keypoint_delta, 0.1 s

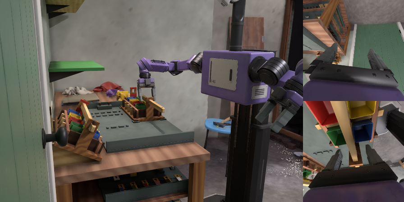R -21 336 1496, 11 94 -33, 94 0 33, 72. L 388 259 820, -57 82 -3, 6 0 -100, 94. Base. Camera 470, 0 23 97, 100 -1 0

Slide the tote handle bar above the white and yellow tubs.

R497500508500501501500501502 L500501499 B500500500
